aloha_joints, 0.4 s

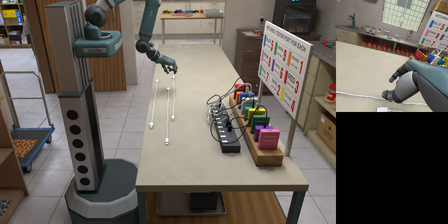R joints -12 50 146 -64 38, 427 110 111, 19 42 -89, 95 -30 6, 16, tips 15 25 125, 16 68 125, 6 44 74. Torso joints 800. Base. Camera 437 -1443 639, -2 89 -45, 100 1 -1
[-0.207, 0.874, 2.553, -1.121, 0.660, 0.17, 0.015, 0.025, 0.125, 0.016, 0.068, 0.125, 0.006, 0.044, 0.074, 0.800, 0.000, 0.000, 0.000]

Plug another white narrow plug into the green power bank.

[-0.427, 1.085, 2.549, -1.329, 0.807, 0.17, 0.015, 0.025, 0.125, 0.015, 0.068, 0.125, 0.006, 0.044, 0.074, 0.800, 0.000, 0.000, 0.000]
